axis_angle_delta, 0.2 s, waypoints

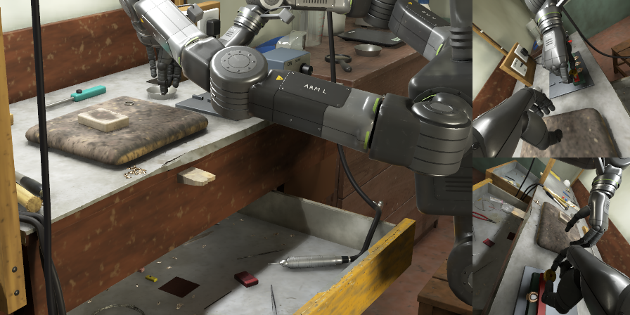R 571 -90 977, 1 0 -100, 47 88 0, 10, tips 17 29 107, 18 63 108, 7 45 63, -10 42 56, -22 41 51. L 650 29 1008, 0 0 -100, -20 98 0, 39, tips 15 -20 124, 21 -74 126, 4 -75 125, -13 -75 122, -28 -76 110. Base. Camera -160 1397 1458, 40 -84 -36, -90 -44 2

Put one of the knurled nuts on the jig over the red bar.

right position: 0.1 -0.1 -0.3; rotation: -0.99 -0.11 0.00 0.7; gripper: 0.0; thumb: 0.0 0.6 -0.3; index: 0.1 -0.8 -0.3; middle: 0.0 0.0 0.0; ring: -0.1 0.2 -0.1; little: 0.1 -0.1 0.0
left position: 0.0 0.0 0.0; thumb: 0.0 0.0 0.0; index: 0.0 0.0 0.0; middle: 0.0 0.1 0.0; ring: 0.0 0.0 0.0; little: 0.0 0.0 0.0
base: 0.0 0.0 0.0
